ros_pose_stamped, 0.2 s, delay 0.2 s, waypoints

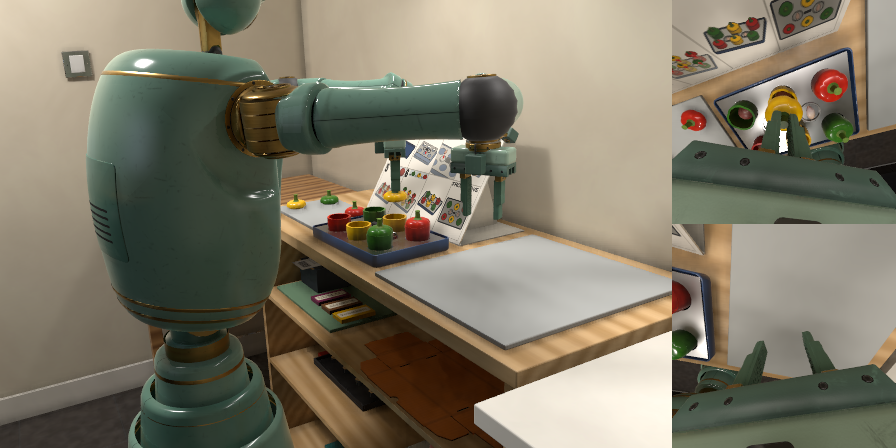R 477 -306 932, -1 0 -100, 34 -94 0, 51. L 514 -8 932, -1 0 -100, -64 -77 0, 11. Base. Camera -380 -1092 1244, 53 80 -27, 82 -57 -6
right_pose: {position: {x: 0.4770, y: -0.3063, z: 0.9322}, orientation: {x: -0.985, y: -0.170, z: 0.004, w: 0.001}}
right_gripper: {position: 0.0505}
left_pose: {position: {x: 0.5138, y: -0.0079, z: 0.9317}, orientation: {x: 0.941, y: -0.338, z: -0.003, w: 0.000}}
left_gripper: {position: 0.0107}
base: {forward: 0.0000, left: 0.0000, turn_left: 0.000}

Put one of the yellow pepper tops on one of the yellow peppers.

right_pose: {position: {x: 0.4774, y: -0.3062, z: 0.9322}, orientation: {x: -0.985, y: -0.170, z: 0.001, w: 0.002}}
left_pose: {position: {x: 0.5138, y: -0.0079, z: 0.9167}, orientation: {x: 0.942, y: -0.336, z: -0.001, w: -0.003}}
left_gripper: {position: 0.0078}
base: {forward: -0.0002, left: -0.0005, turn_left: 0.000}
